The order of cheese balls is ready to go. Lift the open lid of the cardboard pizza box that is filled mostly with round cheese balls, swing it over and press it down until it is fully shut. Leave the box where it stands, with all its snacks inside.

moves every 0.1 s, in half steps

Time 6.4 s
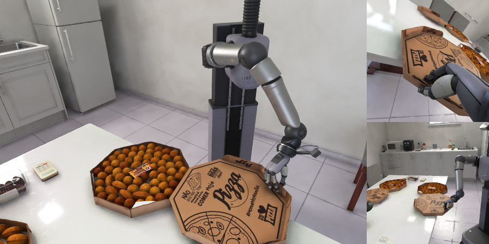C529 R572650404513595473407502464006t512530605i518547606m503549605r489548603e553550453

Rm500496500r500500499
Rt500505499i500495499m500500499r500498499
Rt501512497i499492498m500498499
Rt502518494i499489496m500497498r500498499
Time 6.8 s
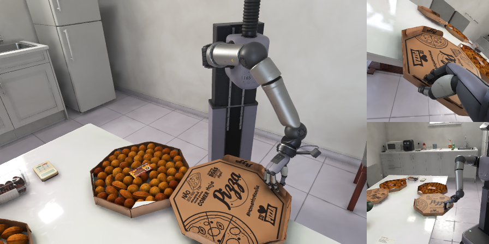C529 R572650404513595473407502463005t512530605i518547606m503548605r489548602e553550453

Rt502518493i499488495m500495498r501497499
Rt502518493
hold
Rr500497499
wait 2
R500472500503500492500
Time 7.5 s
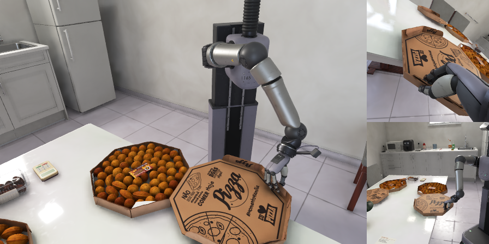C529 R573651404513595473407502463003t512531605i518546606m503548605r490548602e553550453

R498446500509500483500
R494414501512498471500
R488394502515496464500
R479380507516492460500
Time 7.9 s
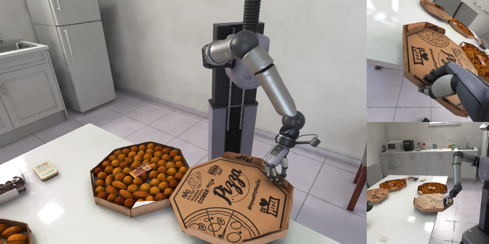C529 R572639404526594479408517463003t512531605i518546606m503547605r489548602e543539454

R472374510516490458500
R463372515515486456500
R455374520513484455500e340446553
R446376524510482457500
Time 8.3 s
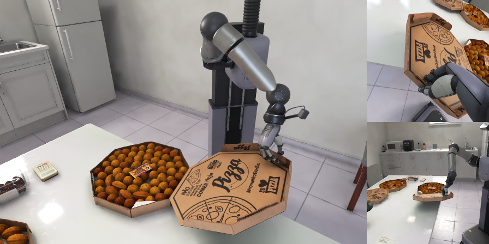C529 R567617406550586489419542460003t512531605i518546605m503547605r490547602e518526460

R437380529506480458500
R429386532502480460500
R422390537500480462500
R415398540495482463500
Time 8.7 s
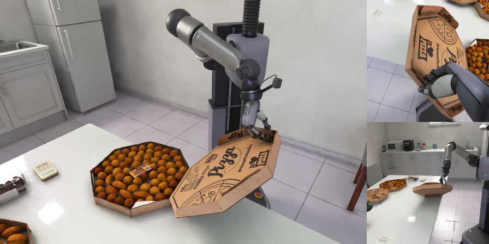C529 R558599410568574497434559453004t512530605i518546605m503547605r490546602e490525473

R409406543493484463500
R404416546489488464500m501497499
R400422550487490464500e386652602
R397432554485494465500e409682596
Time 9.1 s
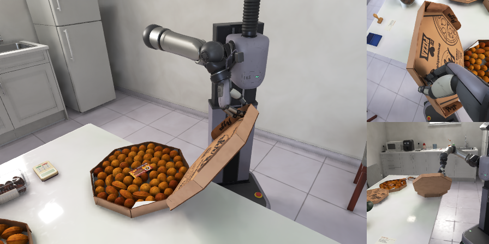C529 R540581419583555499454569444004t513531605i518547606m504547605r490545602e467542491

R391440555483500467500e438692594
R384450558480506469500e468672594
R382460561482510471500e490650594
R376470562483516475500e507632592
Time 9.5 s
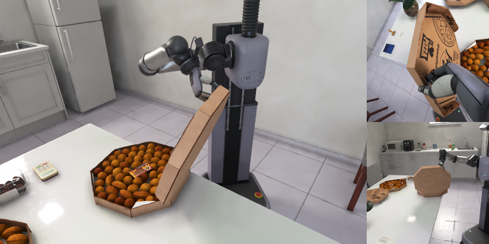C529 R523572427592540494466570438003t513531605i518547606m504547605r490545601e459572507

R375478564485520478500
R375490564487524480500
R375500564490526482500
R377510565494530485500
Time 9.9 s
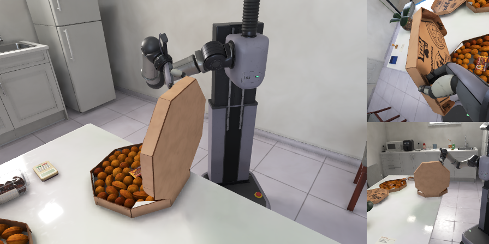C529 R502568437595525480468569435003t513532605i518547606m504547605r490546602e463591521

R382518561498532488500t501513495i499490496m500497498
R397524554503530492500t500504499i500497499m500499499r500499500
R414526546507528495500t500499500i500501500m500501500r500500499
R432524536508524497500t500498500i500502500m500502500r500501499
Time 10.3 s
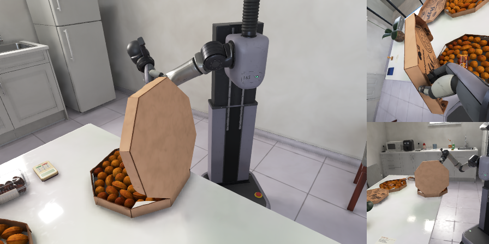C529 R480571447590518461461570441005t513530605i519547606m504549606r489548603e468601529

R445522530510520499500t500497500i500504500m500503500r500502499e509500536
R451520527510518499500t500496500i500504500m500504500r500503500e504488541
R454520526512518500500t500488500i500512500m500511500r500511500e502486539
R454520526512518500500t500482500i499518500m500515500r500517500
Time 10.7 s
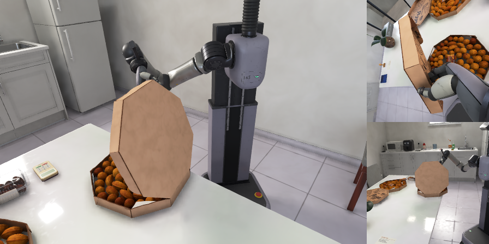C529 R472574451586520453455573448012t513527605i519551606m504552606r489552602e470600535

R456522524514518502500t500477499i499523499m500519500r501523500
R458526524514518500500m499516500r501515500
R458526522514518500500t500490499r500510500
R460528522516518500500i500503500
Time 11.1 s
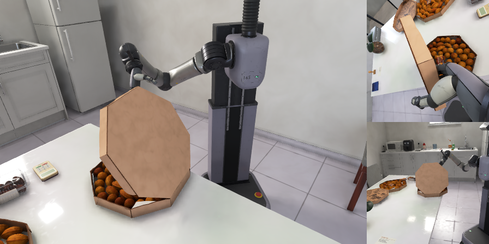C529 R464579456581524446450577459056t513505604i518574605m504572606r490574602e471600539

R461530520516518498500t500499500
R463532521516518498500
R463534519518518499500
R463538517519518497500
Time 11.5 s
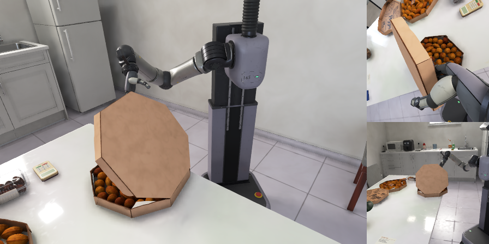C529 R455585460574529440447581474060t513503604i518576605m503575606r489576602e471599541

R461542516521520497500
R461548515521522495500
R459554514523524493500
R458564512524526491500
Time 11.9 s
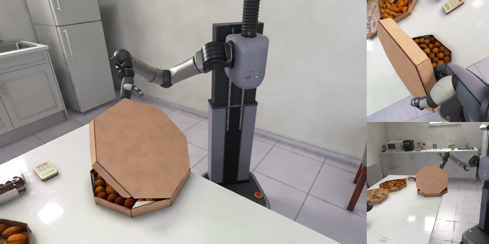C529 R449592462568534435447584488060t513503604i518576605m503575606r489576602e472598544

R458572510524528489500
R459582506526532488500
R461588502526534488500
R465594501526536488500
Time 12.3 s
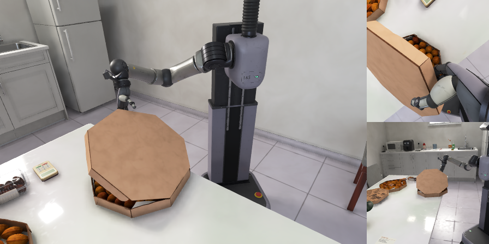C529 R441605463559539430453588510060t513503604i518576605m503575606r489576602e472598545

R467598501526536488500
R473600502526536488500
R478598501524534489500
R484588500522530491500
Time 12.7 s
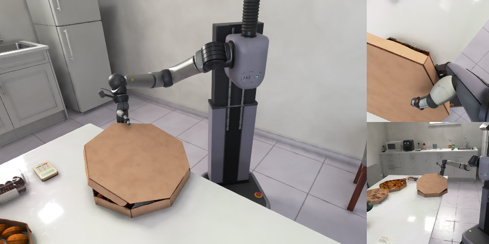C529 R435622463547546425465588532060t513503604i518576605m503575606r489576602e472598545

R490574499519524495500
R496548497
R498522498506508499500
hold
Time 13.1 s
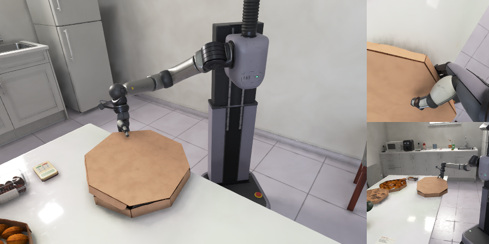C529 R433635463539552424473585545060t513503604i518576605m503575606r489576602e472599543

hold
hold
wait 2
R505498497
Ri499499500
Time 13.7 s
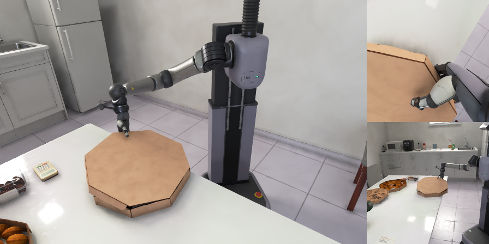C529 R433635463539552424473585545060t513503604i518576605m503575606r489576602e472599543

hold
hold
hold
R495498521
R488496543502500500500t500502500i501499500r500497500
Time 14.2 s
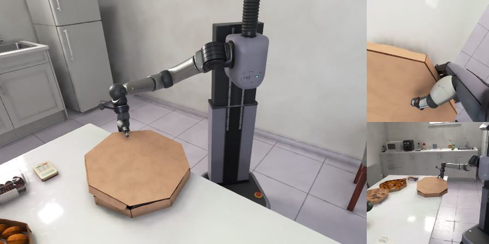C529 R433635463539552424473585545060t513503604i517575605m503575606r489576602e472599544

R483486558510504503500t500507500i501497500m500498499
R484470552517508507500t500512500i500494500m500497499r500494500e501484518
R494450515527514512500t501517499i500491500m500495499
R504442474534518515500i500491500m500494500r500493500
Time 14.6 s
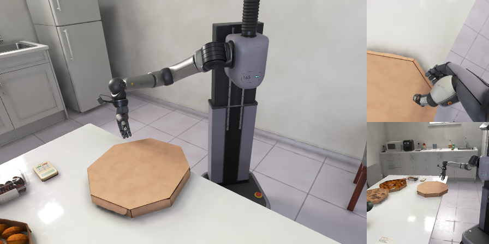C529 R430632472535558426473582551049t513511604i517571605m503573605r489572602e472596547

R512470435538520516500t501513498i500490499m500493500
R516512419538520516500t499497501i500496500m500496501r500495500
R514552431534518515500m500496500r500496500
R511570453529514512500m500497500
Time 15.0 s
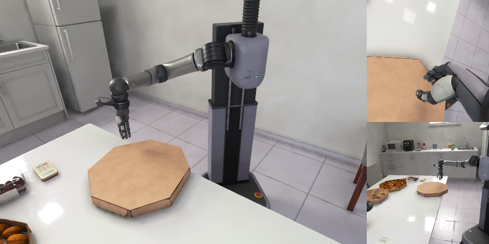C529 R431631461520577439473564572033t513519604i517562605m503566605r489565602e465589537

R505566477m500497500
R503550490508504503500
R502530498
hold
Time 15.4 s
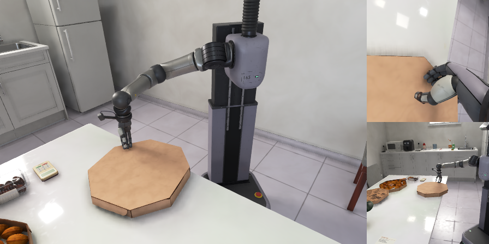C529 R431640458515582445474557578035t513516605i517563605m503563605r489564602e463588532

hold
Rm500502501
Ri500502501m500503501
Ri500503501
R502488498m500504501
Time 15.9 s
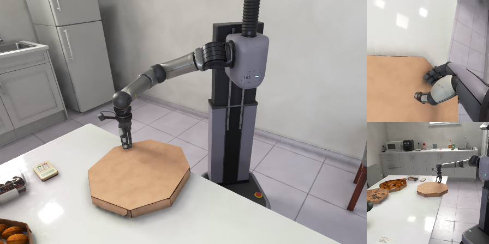C529 R431641459515582445474557578033t512515605i517561605m503561605r489564602e463588532

R502458498i500504500
R504422501t500493500i500512500m500511501r500507500
R505390505t500484500i500516500m500516500r500515500
R506376511t500477499i500521499m500521499r500519500
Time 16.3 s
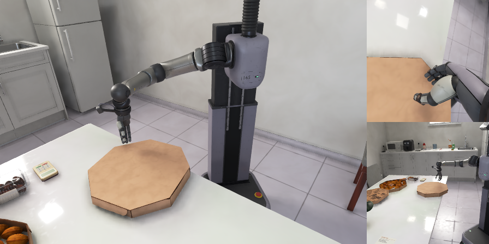C529 R431630459515582445474557578050t512510605i518572606m503572606r489570603e463586533

R508370515t500480498i500516498m500518499r500518500e489458506
R508378517i500510498e488444510
R508392515r500508499e489442508
R508420511e493454507
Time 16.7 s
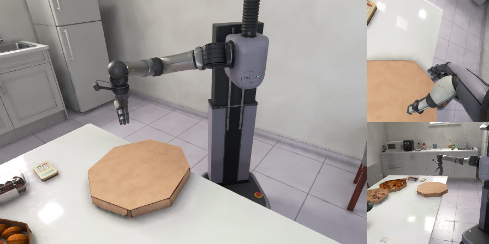C529 R432610462515582444474557578081t512490603i518588604m503589605r489588603e461579534

R507454505
hold
hold
hold
